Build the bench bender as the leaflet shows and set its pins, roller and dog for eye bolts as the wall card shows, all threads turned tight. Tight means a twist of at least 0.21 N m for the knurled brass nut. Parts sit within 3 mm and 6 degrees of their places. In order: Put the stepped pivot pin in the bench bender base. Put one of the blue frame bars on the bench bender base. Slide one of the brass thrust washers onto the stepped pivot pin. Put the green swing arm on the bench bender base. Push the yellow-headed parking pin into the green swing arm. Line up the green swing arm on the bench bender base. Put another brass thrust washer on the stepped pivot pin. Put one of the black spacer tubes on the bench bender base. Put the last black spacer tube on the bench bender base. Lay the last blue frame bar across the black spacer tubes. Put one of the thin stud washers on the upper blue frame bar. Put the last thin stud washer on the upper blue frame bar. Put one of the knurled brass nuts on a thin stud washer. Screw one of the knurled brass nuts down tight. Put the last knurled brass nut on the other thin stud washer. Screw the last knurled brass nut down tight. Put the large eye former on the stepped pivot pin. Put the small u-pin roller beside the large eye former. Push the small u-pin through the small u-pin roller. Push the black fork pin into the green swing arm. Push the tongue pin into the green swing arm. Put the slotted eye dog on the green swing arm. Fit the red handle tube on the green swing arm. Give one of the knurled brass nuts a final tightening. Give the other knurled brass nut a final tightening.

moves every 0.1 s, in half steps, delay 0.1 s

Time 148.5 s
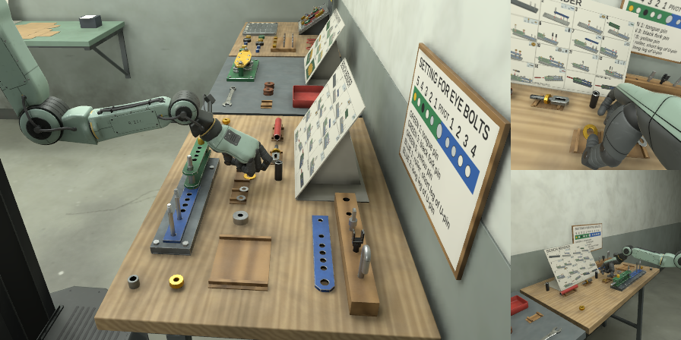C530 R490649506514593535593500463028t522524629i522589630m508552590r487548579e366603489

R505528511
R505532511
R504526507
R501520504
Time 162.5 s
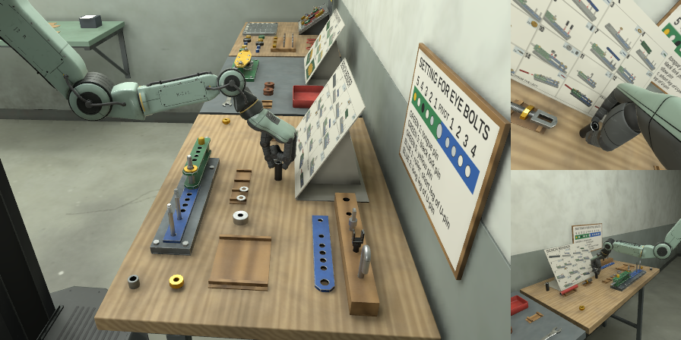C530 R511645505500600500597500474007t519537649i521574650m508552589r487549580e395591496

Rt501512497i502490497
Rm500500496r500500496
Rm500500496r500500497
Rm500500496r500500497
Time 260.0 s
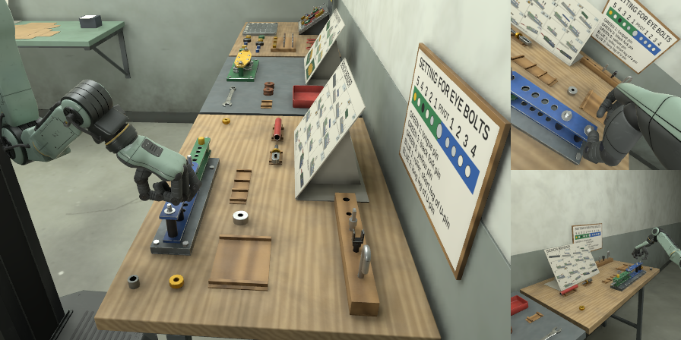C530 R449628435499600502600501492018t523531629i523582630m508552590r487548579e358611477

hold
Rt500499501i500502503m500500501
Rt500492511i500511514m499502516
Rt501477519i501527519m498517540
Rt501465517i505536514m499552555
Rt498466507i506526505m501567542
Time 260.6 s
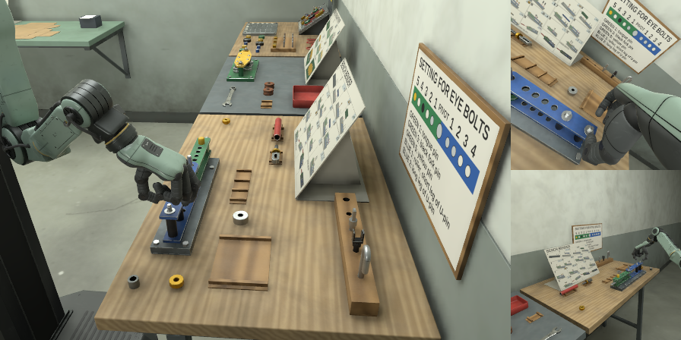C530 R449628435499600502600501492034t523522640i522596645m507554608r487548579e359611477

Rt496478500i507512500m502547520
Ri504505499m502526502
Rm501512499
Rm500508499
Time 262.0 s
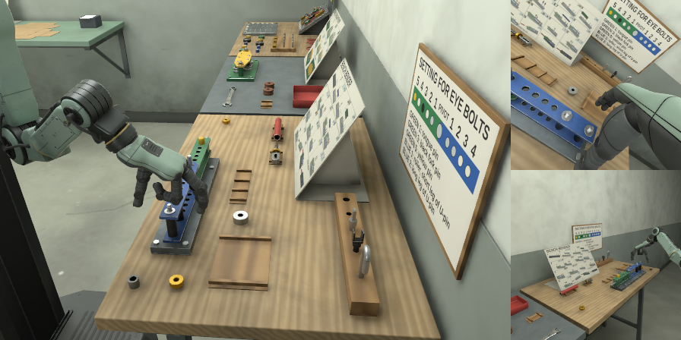C530 R449628435499600502600501492115t519487647i530625649m508625650r487548579e358611478

R508492584t500512501i500490501m500491500
R509490602t500511500i500490500m500490500
R511488606t500510500i500490500m500489500
R512488603t500511500i500490500m500489500
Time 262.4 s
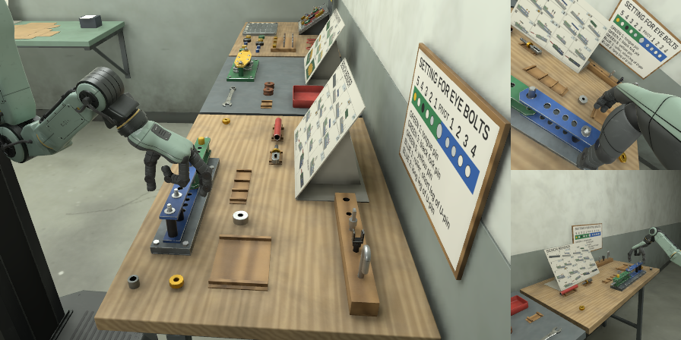C530 R451627452499600502600501492096t520500649i530614650m508617650r487548579e354611481

R513490601t500511500i501490500m500489500
R512490599t500511500i501490500m500489500
R510488598501500497500t500511500i500490500m500489500
R510488598t500510500i500489500m500489500
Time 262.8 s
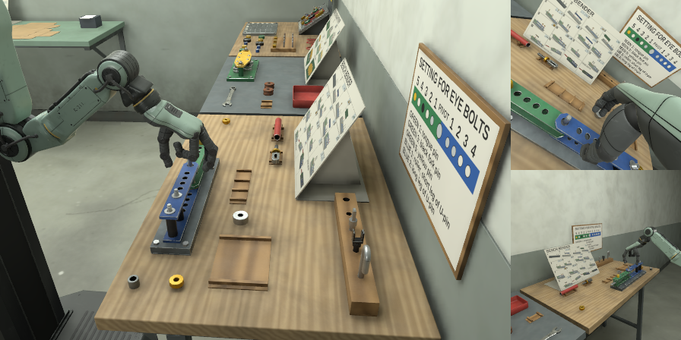C530 R454624478499600501600501491066t520515649i531599650m508601650r487548579e351611482

R511490599500500500500t500509500i500489500m500489500
R513490601t500507500i500494500m500489500
R512490603t500502500i500495500m500495500
R512490605t500502500m500496500
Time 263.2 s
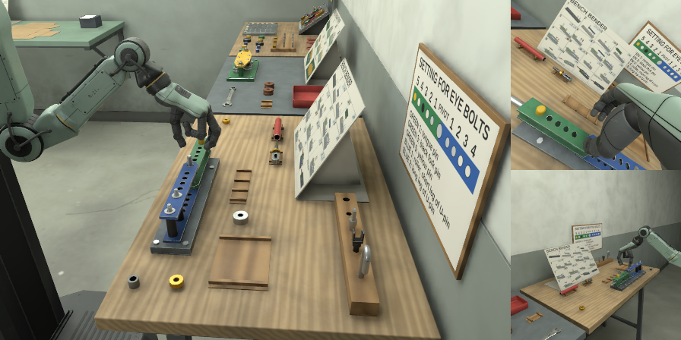C530 R456622497499600501600501491045t520524649i531588650m508589650r487548579e355611482

R511494608i500497500m500499500
R511502608t500505499i500496499m500497499r500500497
R513508607t500501500i500499500m500499500r500500501
R513514607i500501500r500500501
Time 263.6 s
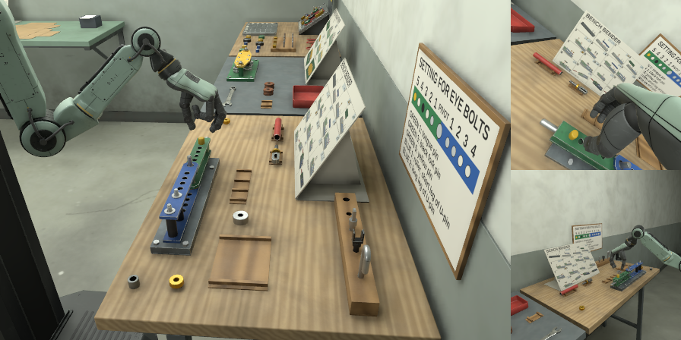C530 R459621524499600501600501491037t520528648i531584650m508585649r487548578e366610490

R512520605
R512520605501500497500m500501500
R511520606
R511520606
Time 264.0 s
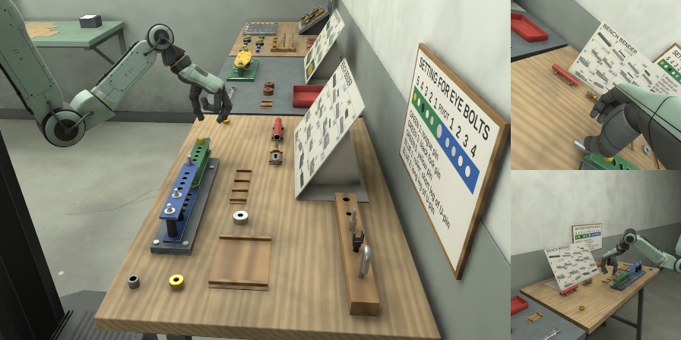C530 R462625548500600500600500491039t519527649i531585650m508585650r487548580e373608500

R513520607
R513520607
R512520605
R512520605500498500500
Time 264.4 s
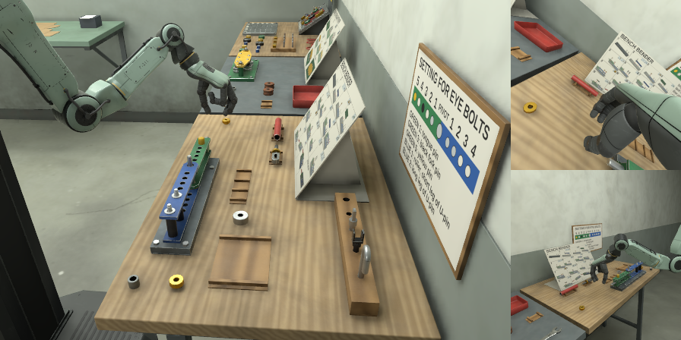C530 R464629570500600500600500491040t519527649i531585650m508586650r487548580e379604510

R512520605
R511520601
R511528587
R508542558
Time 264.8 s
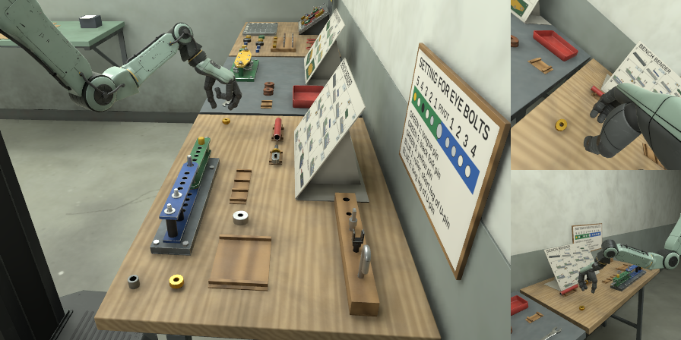C530 R467634593500600499600500491040t519527649i531585650m508586650r487548580e385596525

R505546530
R503538510
R502524499
R501510497
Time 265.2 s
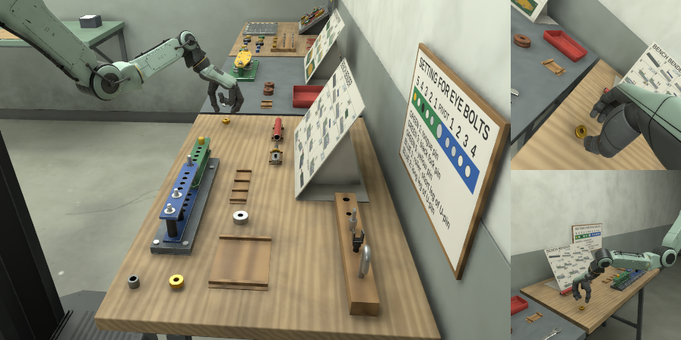C530 R468643602500600500600500491040t519527649i531585650m508586650r487548580e387592531

hold
hold
hold
hold
R499514504
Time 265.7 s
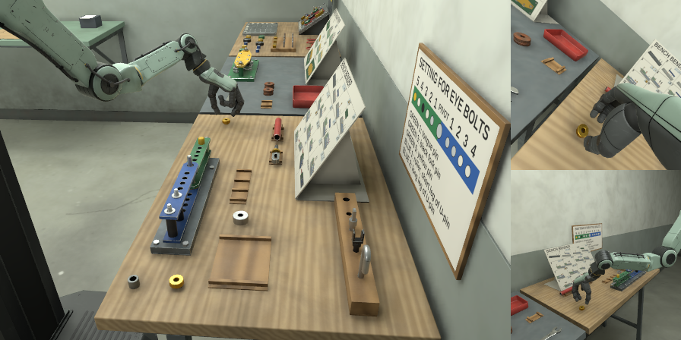C530 R468644602500600500600500492040t519527649i531585650m508586650r487548580e387592530

R499530511499502498500
R499534511
R498528507500500500500
R499522503
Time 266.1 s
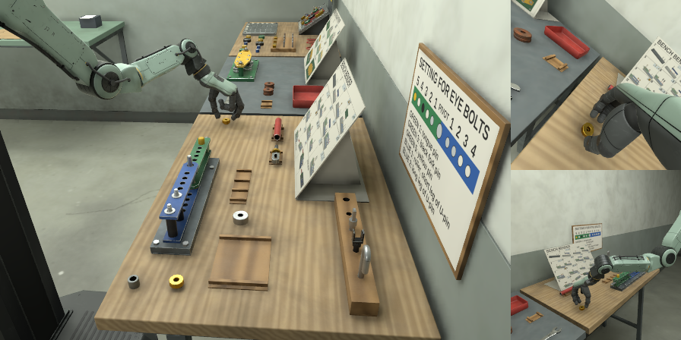C530 R468649604501600500600499491040t519527649i531585650m508586650r487548580e387591532

R500516500
R500508500
hold
hold
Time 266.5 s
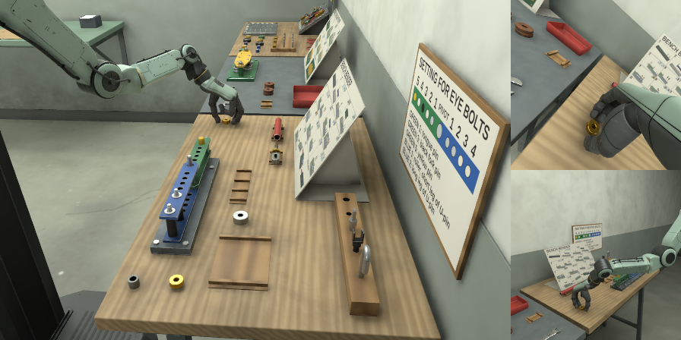C530 R468653604500600500600500491040t519527649i531585650m508586650r487548580e388591532

Rt500504500i500496500m500497500
Rt500505500i500494500m500495500
Rt500505500i500494500
Rt500505500i500494500m500495500
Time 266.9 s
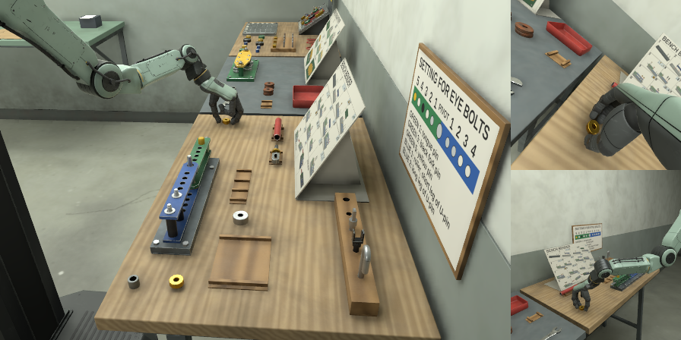C530 R468653604501600500600499491032t520530649i531581650m508582650r487548580e387591532

Rt500504500i500494500m500495500
Rt500504500i500494500m500495500
Rt500499500i500499500m500495500
Rm500495500
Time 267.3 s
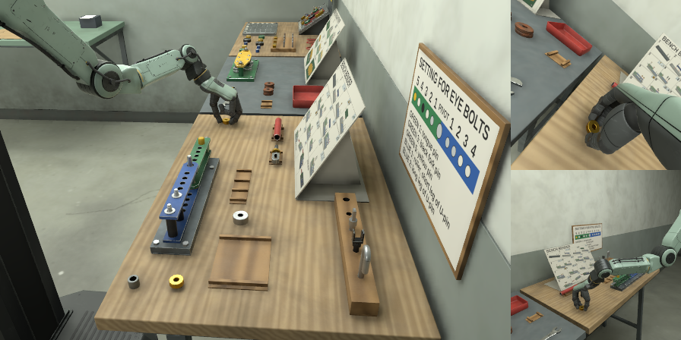C530 R468653604501600500600499491024t519533649i531576651m508576650r487548580e387591532

Rt500503499i499496499m501500500
Rt500509498i499494498m500500499r500500499
Rt501511498i499494499m500499499r500500496
hold
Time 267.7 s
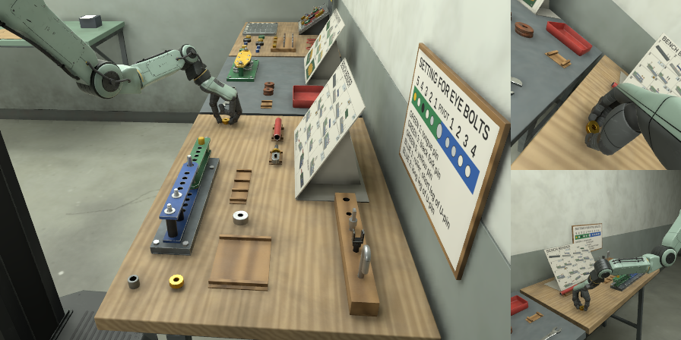C530 R468653604501600500600499491023t519533649i531575650m508576650r487548578e387591532

Rm500497499r500500496
Ri499494498r500500497
Ri499493498r500500497
Rr500500497
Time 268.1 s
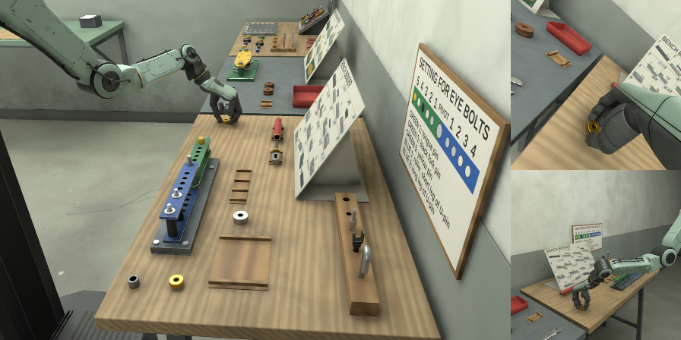C530 R468653604501600500600499491023t519534649i531575651m508576650r487549574e387591532

Rr500501497
R501492496r500501497
R501478489t502510498r500501497
R502468468r500501497
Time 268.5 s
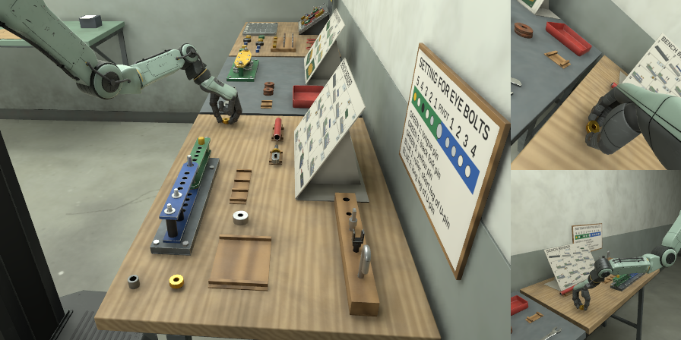C530 R468651603501600500600499491022t519534649i531575651m508575650r487550570e387592531

R503466438m500496499
R505466417t502511498i499492498r500502499
R505464404m500496498
R506462400t501511497
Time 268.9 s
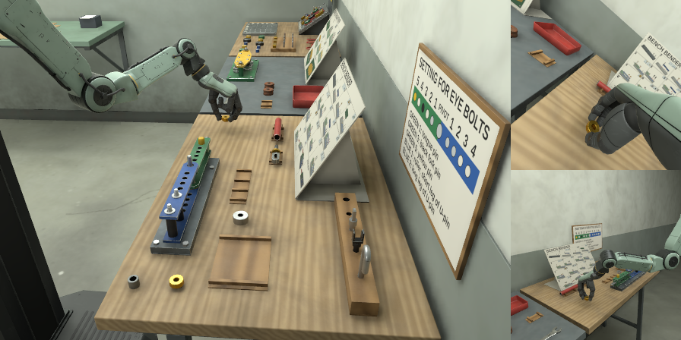C530 R469643586501600500600499491022t520534649i531575651m508575650r487551568e383599519

R506462401
R506462401
R506462400
R508462399
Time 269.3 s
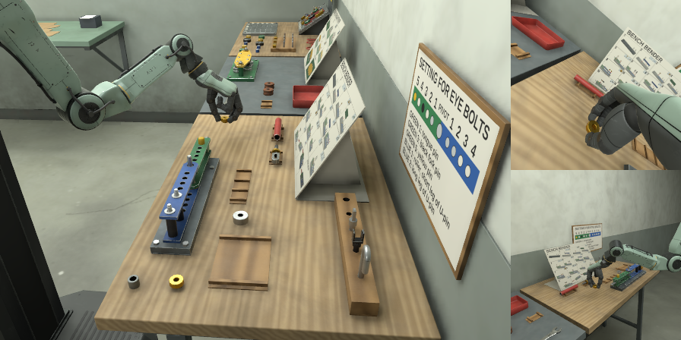C530 R470635567501600501600499491022t519534649i532575651m508575649r487552568e380604509

R508462399
R506462400
R506462401
R502468401
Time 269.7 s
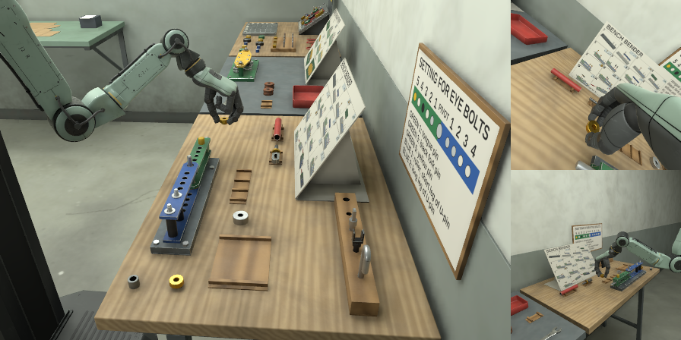C530 R471627544501600501600499491022t519534649i532575651m508575649r487552568e377607499

R493476397
R482486397
R476492398
R472496400
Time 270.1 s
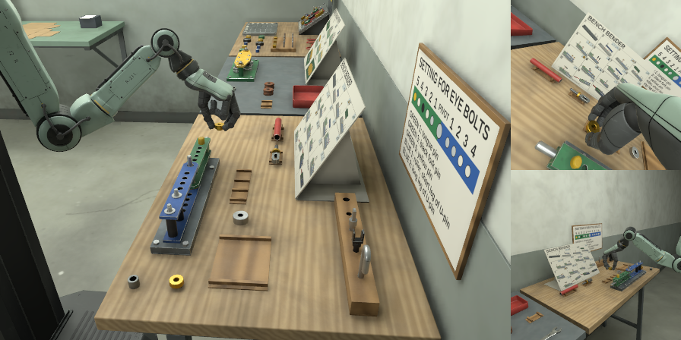C530 R468622519501600501600499491022t519534649i532575651m508575649r487552568e369610489

R472498398
R472498398
R472496400t503511497
R472496400
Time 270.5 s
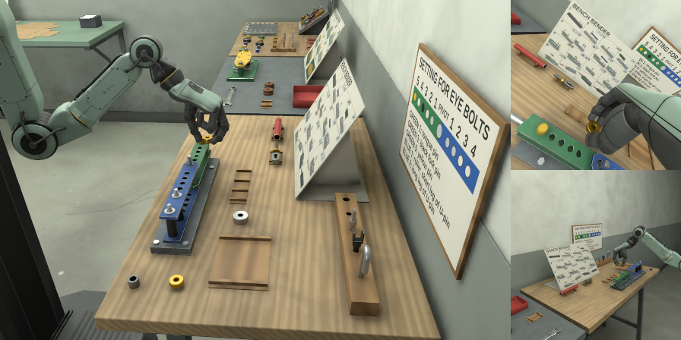C530 R462621498501600501600499491022t519534649i532575651m508575649r487552568e361611484

R472498398
R472498398
R473498402
R474498403
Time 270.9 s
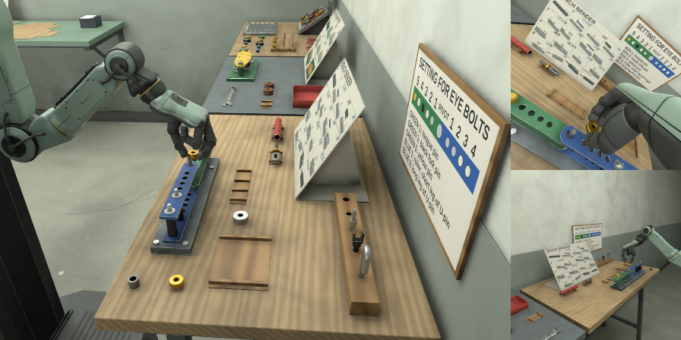C530 R455621473501600501600499491022t520534648i532575651m508575649r487552568e353611482

R474496405
R476498411
R480500424
R486506448
